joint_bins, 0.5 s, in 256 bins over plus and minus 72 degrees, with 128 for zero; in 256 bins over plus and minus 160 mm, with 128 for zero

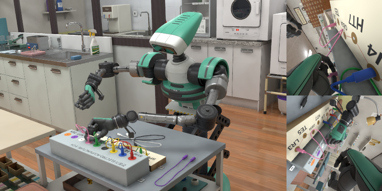R joints 93 76 -73 118 61 -27 -46, 646 -231 176, 89 -17 -43, 18 98 -1, 4, tips 18 33 105, 18 61 106, 6 43 73, -10 40 65, -21 39 59. L joints 79 22 -67 82 33 -24 -41, 740 -54 87, 92 -4 -39, 1 100 -9, 1, tips 15 -36 106, 20 -58 109, 7 -45 63, -10 -43 56, -22 -42 51. Torso joints 113. Base. Camera 1573 1043 676, -71 -64 -28, -66 75 -5

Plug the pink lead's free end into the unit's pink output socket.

128 128 128 128 128 128 128 22 128 128 129 128 128 129 129 128 128 128 128 129 128 128 128 128 128 128 128 128 128 128 33 129 134 129 127 119 127 128 130 134 128 131 131 128 129 130 128 128 128 128
